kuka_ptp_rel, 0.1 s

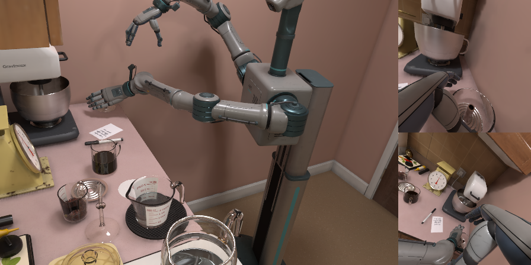R joints 151 42 65 90 -41 -96 67, 531 -153 1254, 0 0 -100, 100 9 0, 93, tips 15 -10 122, 21 103 119, 4 105 123, -13 105 119, -28 101 98. L joints 88 -18 84 43 27 52 -64, 693 -281 973, 34 -71 -62, -90 -44 0, 93, tips 14 30 112, 21 -121 108, 4 -122 112, -13 -122 108, -30 -117 86. Torso joints 768. Camera 616 1107 1631, -22 -83 -51, -98 20 9

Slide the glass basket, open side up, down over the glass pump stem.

L: PTP_REL {A1 -0.40, A2 -0.21, A3 0.39, A4 -0.33, A5 1.06, A6 -1.65, A7 -1.48}
L: SET_thumb({thumb_x 1.2, thumb_y -1.0, thumb_z 0.1})
